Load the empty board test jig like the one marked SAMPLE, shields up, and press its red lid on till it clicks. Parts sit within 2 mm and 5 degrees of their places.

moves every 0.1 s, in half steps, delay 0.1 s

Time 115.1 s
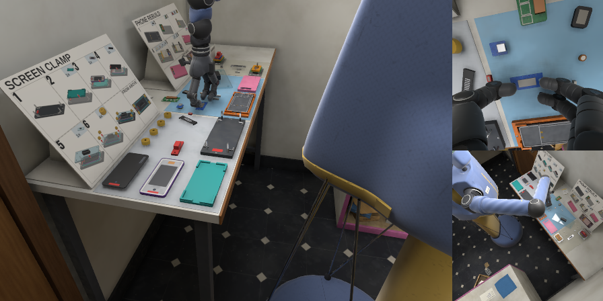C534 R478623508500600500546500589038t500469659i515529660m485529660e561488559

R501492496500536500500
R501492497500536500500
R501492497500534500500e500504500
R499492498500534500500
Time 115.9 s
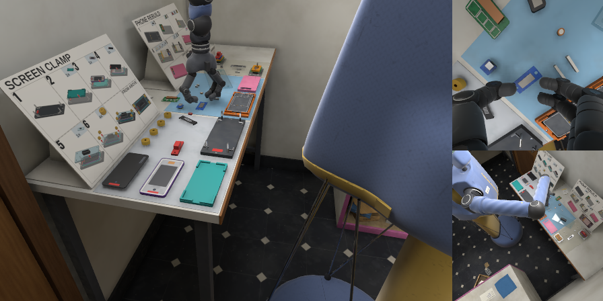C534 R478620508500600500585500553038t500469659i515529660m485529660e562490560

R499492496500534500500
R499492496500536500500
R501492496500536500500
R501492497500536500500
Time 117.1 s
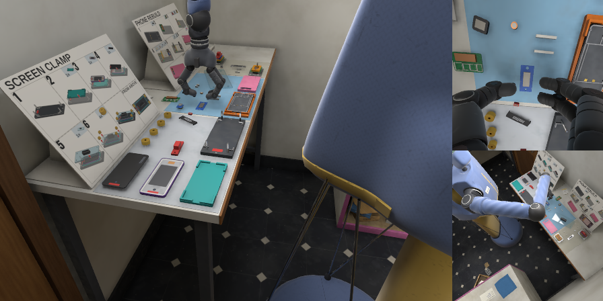C534 R478617508500600500598500479038t500469659i515529660m485529660e563492561

R497514497e492502496
R500506500
hold
hold
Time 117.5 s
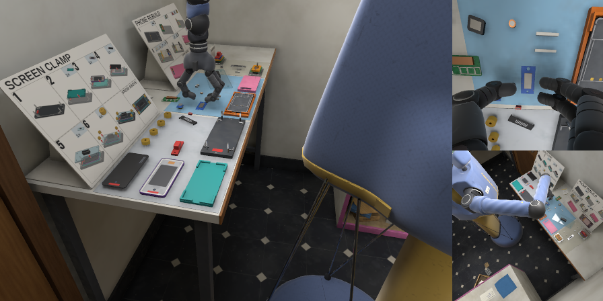C534 R477620508500600500597500476038t500469659i515529660m485529660e561491560

R499498496
hold
hold
hold
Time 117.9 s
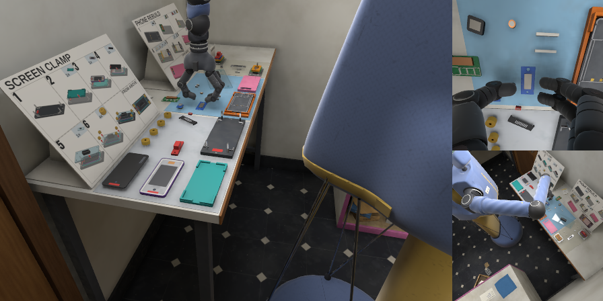C534 R477620508500600500597500476038t500469659i515529660m485529660e561491560

hold
R501500497
R501504497500498500500
R501508497500496500500
R501508497502496499500
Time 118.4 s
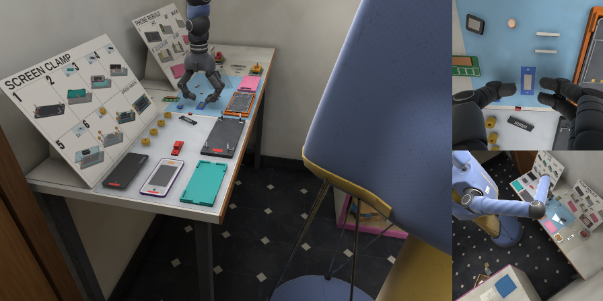C534 R477621508500600500597500477038t500469659i515529660m485529660e561491560

R501508497502496499500
R501506497500496500500
R501506497
R501508497
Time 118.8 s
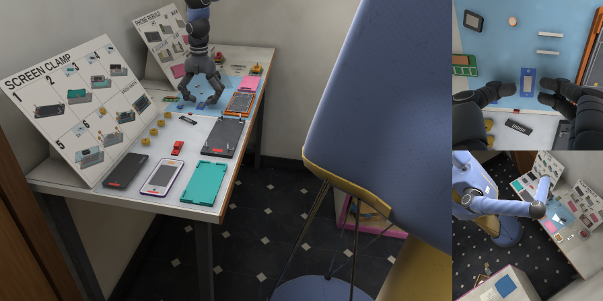C534 R477623508500600500598500480038t500469659i515529660m485529660e561492560

R501508497
R501508497
R499506498
R499506498
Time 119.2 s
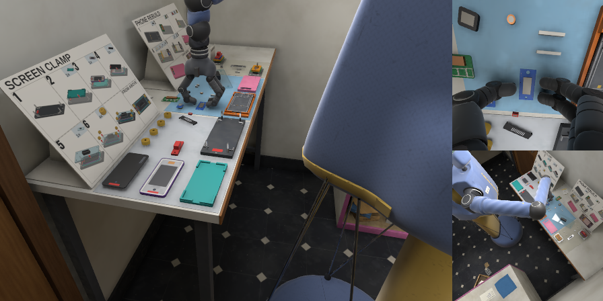C534 R477625508500600500598500480038t500469659i515529660m485529660e561494560

R499506498
R501506496
R501508496
R501510496
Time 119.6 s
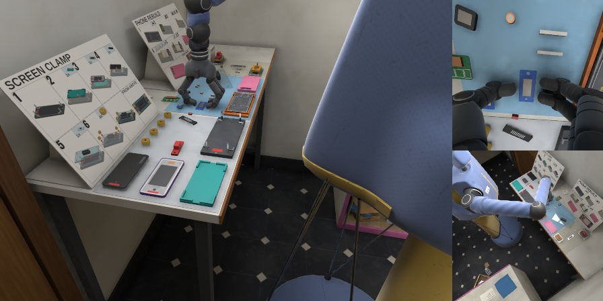C534 R477627508500600500598500480038t500469659i515529660m485529660e560495560

R499496498
hold
hold
hold
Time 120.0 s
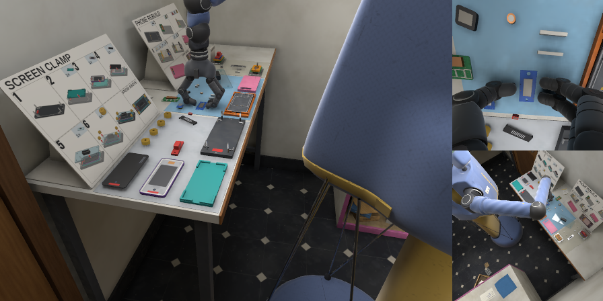C534 R477626508500600500598500480038t500469659i515529660m485529660e560495560

R501498496
hold
R501500496t500505500i500495500m500495500
R501504497
Ri500495500
R499504498t500503500i500495500m500495500
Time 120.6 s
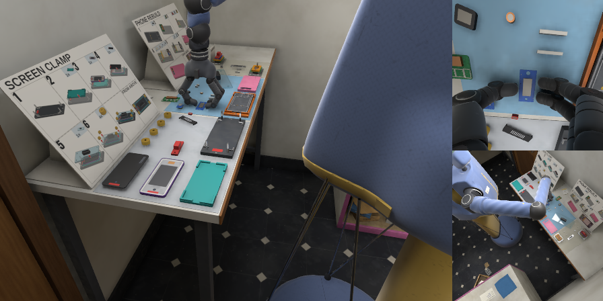C534 R477627508500600500598500480031t500473659i515526660m485525660e560495560

Ri500496500
R501504497t500503500i500496500m500496500
Ri500496501m500496501
Rt500504501i500496501m500496501
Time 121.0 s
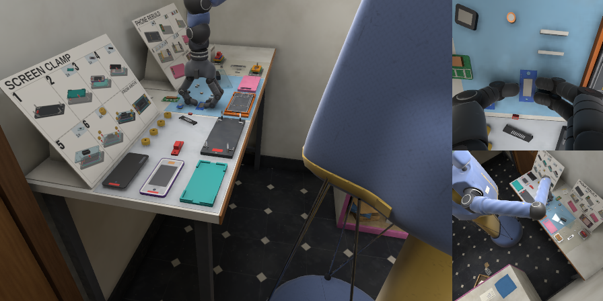C534 R477627508500600500598500480024t500475658i515522659m485521659e560495560

Ri500496501m500496501
Rt500500499i500499500m500499500
Rt500502499i500499499m500498499
Rt500504497i500497498m500497498
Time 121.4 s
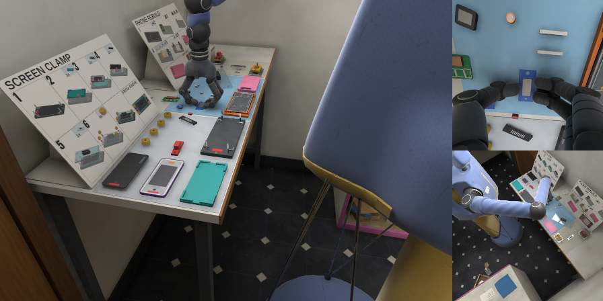C534 R477627508500600500598500480023t500475659i515520660m485520660e560495560

R499502498t500505498
R501500497i500496499m500496499
R501498497t500505498
R501492497
R501480497501500502500
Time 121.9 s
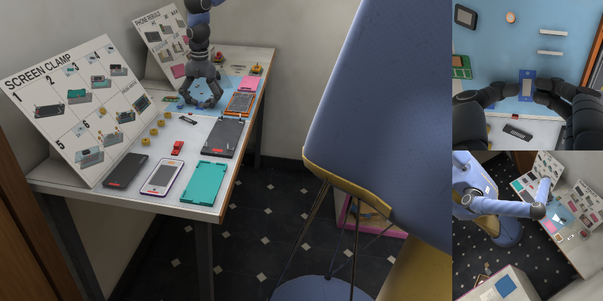C534 R477627508500600500598500480022t500475658i515520660m485520660e560495560

R503458501504500505500
R509434507507500512500
R520422520511500519500
R533422539516502526500e596456531
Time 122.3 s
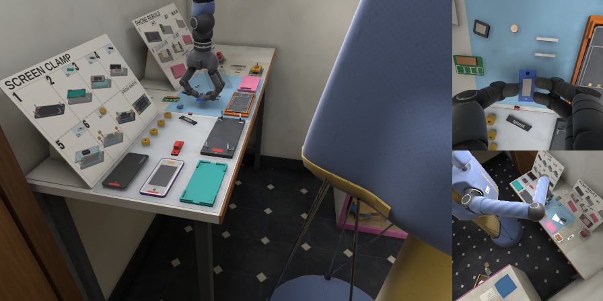C534 R478617510494600503598507480022t500475658i515520660m485520660e565490562

R543434555519502529500e610464533
R548450563522500530500e616478533
R553466570523500528500e615496531
R556478578524502525500e614506527
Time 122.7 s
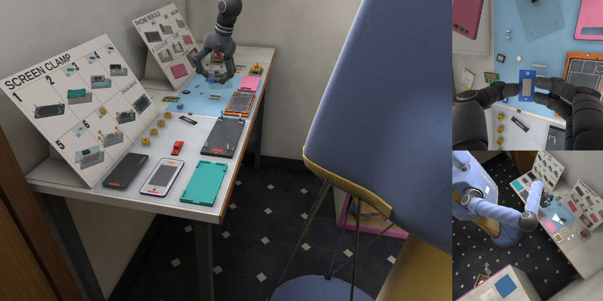C534 R487604523472595517594530483022t500475658i515520660m485520660e587482568

R559486581524504519500
R560490583519504510500
R558494585513502502500
R559496587512502498500e593516509
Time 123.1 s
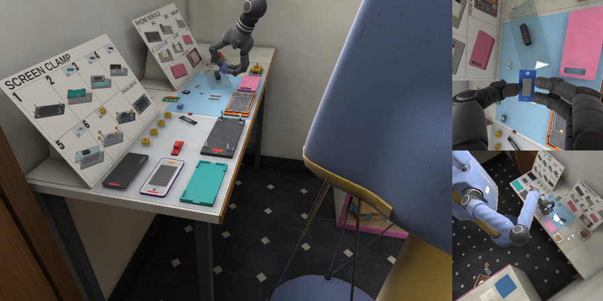C534 R500601541462587531589543486022t500475658i515520660m485520660e610484573

R559498587508504493500e582510504
R557496586502504489500e579510501
R555498587494504483500e572508500
R555498588487502477500e559504498
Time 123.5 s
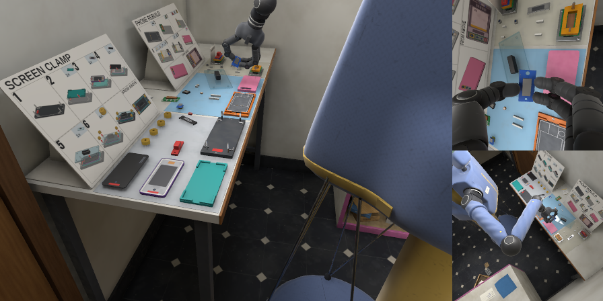C534 R512601561468588534591538486022t500475658i515520660m485520660e628486574

R552498585480502475500e544502497
R551502582476502475500e527506499
R548508580473502473500e509506501
R548516580472500476500e494508502
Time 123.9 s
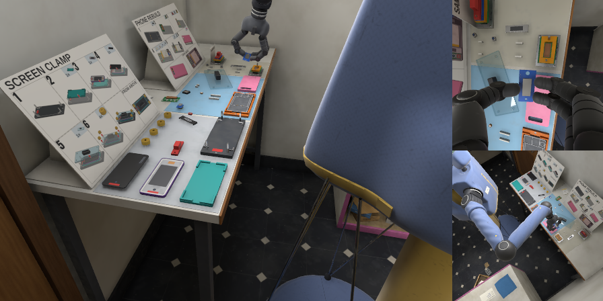C534 R524603579485597520596519480022t500475658i515520660m485520660e638486573

R544526574474500480500e487514505
R540536564479502484500e481520507
R528540543486502490500
R516536522494500494500
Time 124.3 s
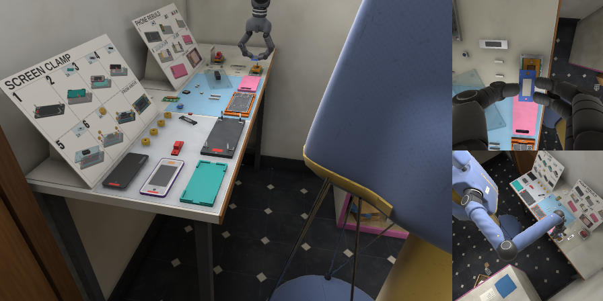C534 R534610594498600502598502478022t500475658i515520660m485520660e637489574

R506524506
R502510499
hold
hold
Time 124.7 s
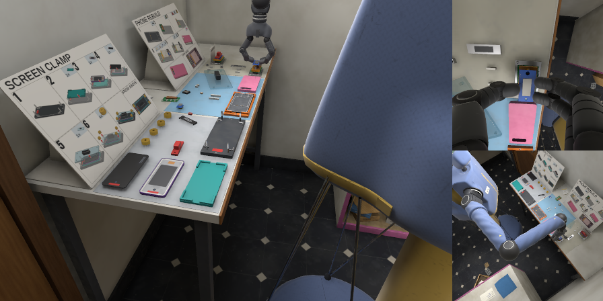C534 R535615596500600500598500478022t500475658i515520660m485520660e635491575

R499498498t500505499m500495498
hold
hold
R499498496
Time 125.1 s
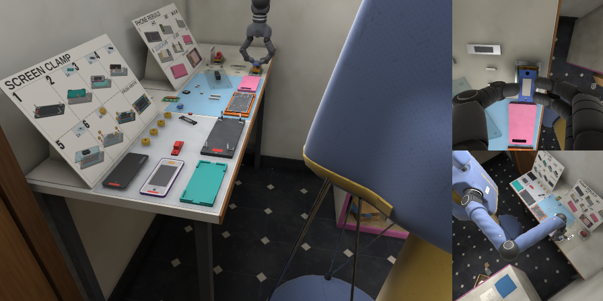C534 R535615596500600500598500478022t500475659i515520660m485520660e635492575

R501500496
R501504496
R501506497
R499508498
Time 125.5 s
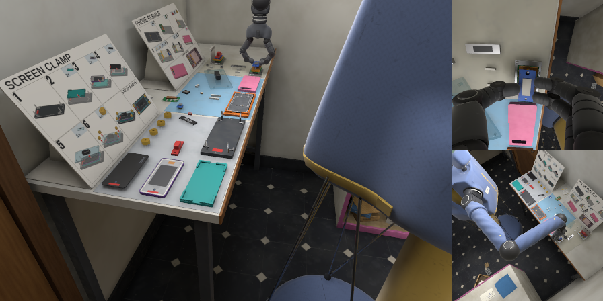C534 R535616596500600500598500478022t500475660i515520660m485520660e635492575

R499508498
R499508496
R499508496
R499508498
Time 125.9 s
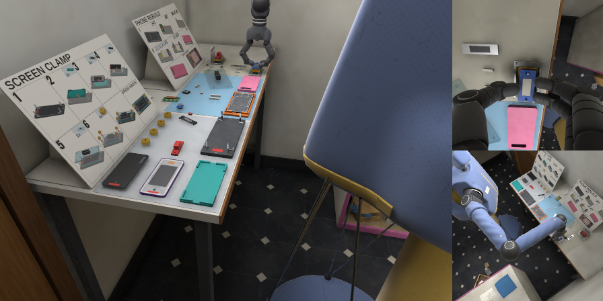C534 R535618596500600500598500478022t500476660i515520660m485520660e634493575

R499508498
R499508496
R499508496
R499496498
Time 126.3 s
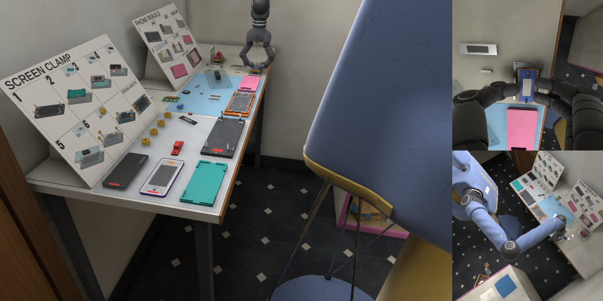C534 R535620596500600500598500478022t500476659i515521660m485521660e634494575

hold
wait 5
R501498496t500502499i500498499m500497499
Rt500499500i500501500m500501500
Rt500498500i500502500m500502500
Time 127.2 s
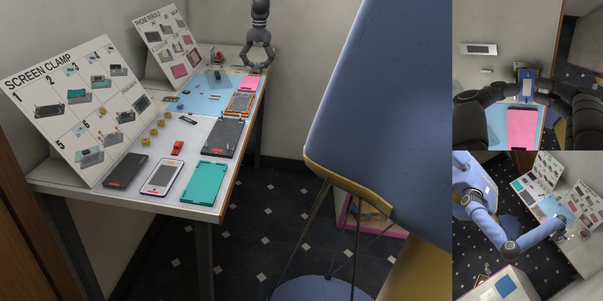C534 R535620596500600500598500478022t500476659i515521660m485521661e634494575

Rt500497500i500503500m500503500
Rt500496500i500505500m500505500
Rt500496500
hold
Ri500502500m500502500
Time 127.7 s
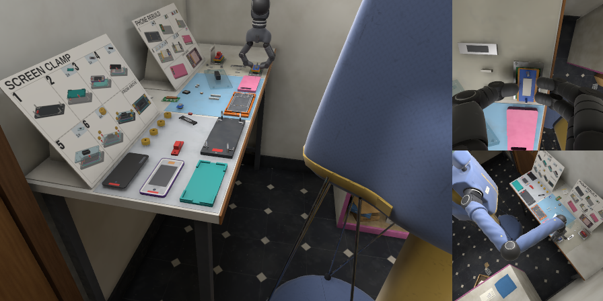C534 R535620596500600500598500478030t500472659i515525660m485524660e634494575

Rt500500501
R499496498t500501500
Rt500502500i500499500
Ri500499500
Rm500499500
R501486496
R501470496
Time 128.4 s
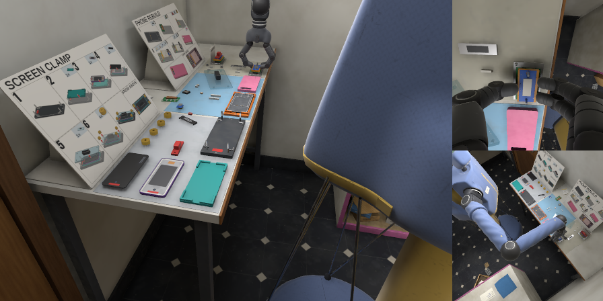C534 R535620596500600500598500478031t500473659i515526660m485526660e634494575

R496448489505502502500
R491430476511502507500
R482432451517500511500
R472446423525498516500e527480492
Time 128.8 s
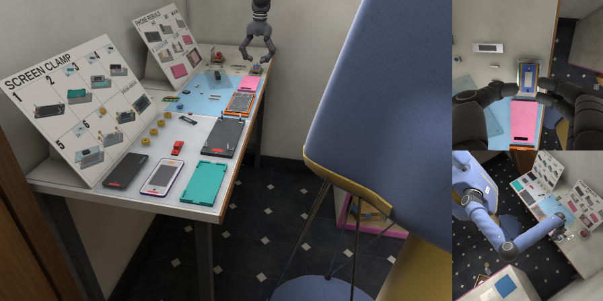C534 R534611594498600504597503477030t500473659i515526660m485525660e638491574

R465464408531498521500e521486494
R464474405530498523500e512498498
R462486401526498525500e498502501
R461492397524498525500
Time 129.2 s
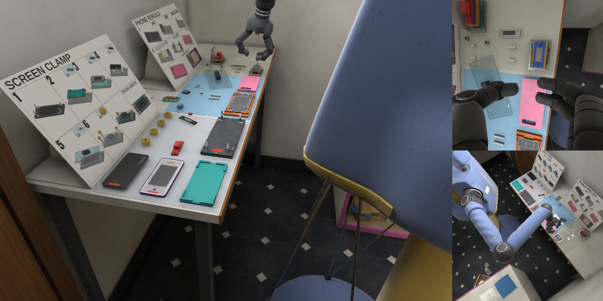C534 R527602577484596524596521481030t500473659i515526660m485525660e642487573

R460496395519498523500
R458496394509498518500
R458498394500496513500e432494501
R456498395495496508500e427488499
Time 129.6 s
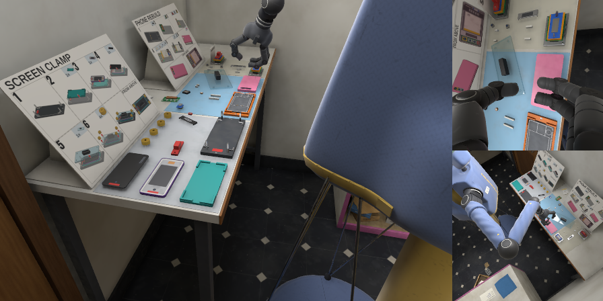C534 R518601556468588536591539486030t500473659i515526660m485525660e632487574

R456498397491496505500e427488497
R457498399491496503500
R458496396491494503500
R458498396491494503500
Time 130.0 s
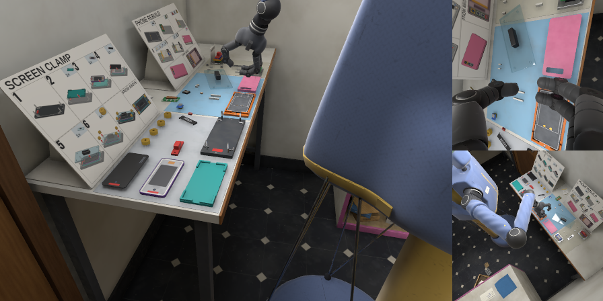C534 R508601534463587532590542487030t500473659i515526660m485525660e613483573

R456496397491496505500e414494484
R456498397491496505500e412494481
R456498397491496503500e413498478
R456498397491496503500e417502477
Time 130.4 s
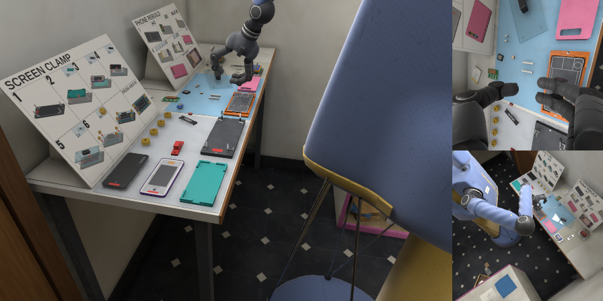C534 R499601512459588525589545487030t500473659i515526660m485525660e592480569

R456498397491496505500e416502473
R456498397491494505500e420504472
R456496397490494502500e420504467
R457496399489496500500e421506465
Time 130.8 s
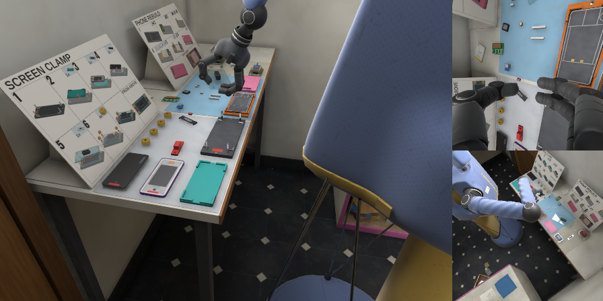C534 R489601491456588518588547487030t500473659i515526660m485525660e571479561

R457496399487496494500e424504459
R454500397485496482500e422500454
R453502398485496471500
R454504402488498466500
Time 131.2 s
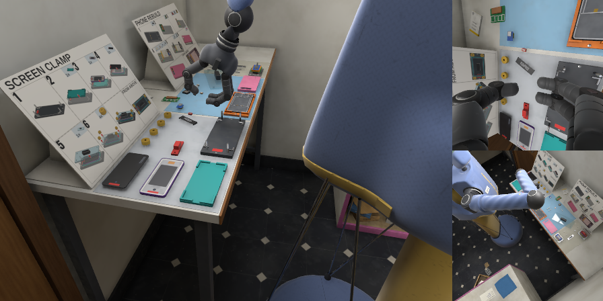C534 R480601469461592509591540485030t500473659i515525660m485525660e551478550

R455512404489498464500
R455520404491498463500
R458532413495498468500e408528421
R465542427498498475500e421534429
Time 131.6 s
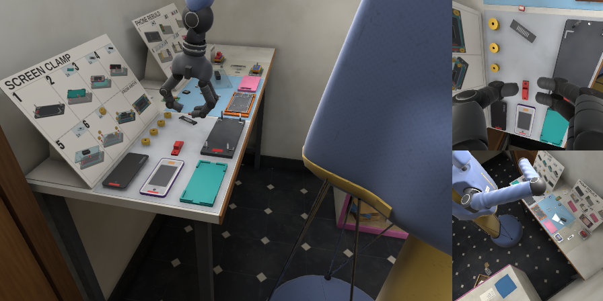C534 R470605448487599501598513484030t500473659i515525660m485525660e530480534

R478546451498500484500e444538452
R491540476
R499526492
R501512497
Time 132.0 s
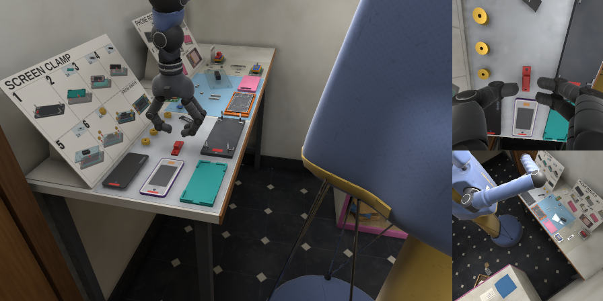C534 R465614437500600500599500484030t500473659i515525660m485525660e517487522

hold
hold
hold
R499510496500498500500
